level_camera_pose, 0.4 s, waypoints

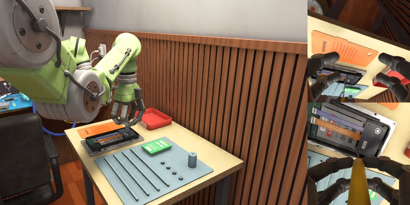R -84 327 695, 0 100 0, 58 0 82, 11, tips 19 -14 130, 18 13 130, -18 5 129, -18 -5 130. L -225 322 862, 34 91 -25, 60 0 80, 60, tips 18 38 139, 18 -38 139, -18 -38 138, -18 38 138. Base. Camera 1218, 0 34 94, 100 0 0
R479582424500600500558500582011t500500500i500500500m500500500r500500500 L444581466534591475560500580060t500500500i500500500m500500500r500500500 B500500500

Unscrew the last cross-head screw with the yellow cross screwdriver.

R479582426500600500497500600000t500509495i500488494m500489494r500511493
